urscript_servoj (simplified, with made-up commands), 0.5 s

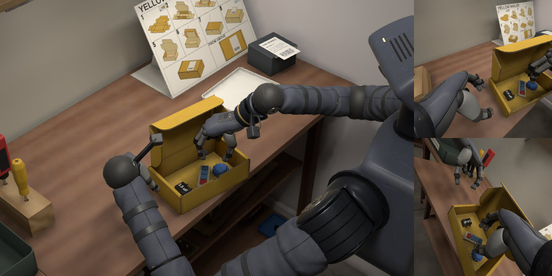R joints 53 24 -59 112 34 -81 39, 524 2 118, 8 4 -100, 86 50 9, 38, tips 15 20 124, 24 74 126, 7 73 125, -10 40 66, -22 39 59. L joints 35 29 -13 95 62 -81 17, 583 178 123, -16 -50 -85, -96 27 2, 50, tips 15 -14 125, 23 -79 125, 6 -80 125, -10 -40 66, -21 -39 59. Torso joints 666. Base. Camera -269 970 1227, 49 -58 -64, -76 -65 1
right: servoj([0.9257, 0.4124, -1.0291, 1.9496, 0.5945, -1.4083, 0.6784])
right: rq_move(153)
right: set_thumb([0.015, 0.020, 0.124])
right: set_index([0.024, 0.074, 0.126])
right: set_middle([0.007, 0.073, 0.125])
right: set_ring([-0.010, 0.040, 0.066])
right: set_little([-0.022, 0.039, 0.059])
left: servoj([0.6030, 0.5083, -0.2346, 1.6514, 1.0819, -1.4204, 0.3004])
left: rq_move(121)
left: set_thumb([0.015, -0.014, 0.125])
left: set_index([0.023, -0.079, 0.125])
left: set_middle([0.006, -0.080, 0.125])
left: set_ring([-0.010, -0.040, 0.066])
left: set_little([-0.021, -0.039, 0.059])
set_torso([0.666])
set_base([0.000, 0.000, 0.0000])

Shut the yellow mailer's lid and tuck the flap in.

right: servoj([0.9054, 0.4257, -1.0451, 2.1383, 0.4071, -1.5036, 0.8738])
right: set_ring([-0.010, 0.040, 0.065])
right: set_little([-0.021, 0.039, 0.058])
left: servoj([0.4638, 0.4419, -0.1309, 1.6798, 1.1051, -1.3394, 0.5250])
left: rq_move(120)
left: set_thumb([0.016, -0.014, 0.125])
left: set_index([0.023, -0.080, 0.125])
set_torso([0.665])
